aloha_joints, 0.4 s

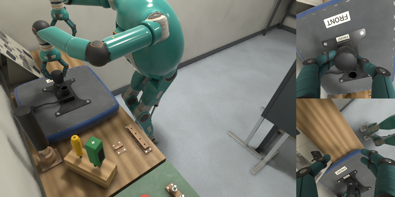R joints 86 63 -38 119 97 -112 -78, 418 -188 989, 0 0 -100, -89 46 0, 75, tips 0 -47 145, 12 46 147, -12 46 146. L joints 102 44 -68 88 -91 93 -127, 533 73 913, 1 0 -100, -98 22 -1, 43, tips 0 31 145, 12 -29 147, -12 -29 147. Torso joints 426. Base. Camera 552 987 1523, -38 -63 -68, -87 49 4
[1.789, 0.773, -1.190, 1.531, -1.590, 1.628, -2.219, 0.34, 0.000, 0.031, 0.145, 0.012, -0.029, 0.147, -0.012, -0.029, 0.147, 1.506, 1.103, -0.668, 2.079, 1.691, -1.958, -1.360, 0.60, 0.000, -0.047, 0.145, 0.012, 0.046, 0.147, -0.012, 0.046, 0.146, 0.426, 0.000, 0.000, 0.000]

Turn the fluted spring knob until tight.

[1.790, 0.773, -1.189, 1.532, -1.587, 1.633, -2.272, 0.22, 0.000, 0.026, 0.144, 0.012, -0.024, 0.146, -0.012, -0.023, 0.146, 1.505, 1.104, -0.667, 2.080, 1.691, -1.958, -1.359, 0.60, 0.000, -0.047, 0.146, 0.012, 0.046, 0.147, -0.012, 0.046, 0.146, 0.426, 0.000, 0.000, 0.000]
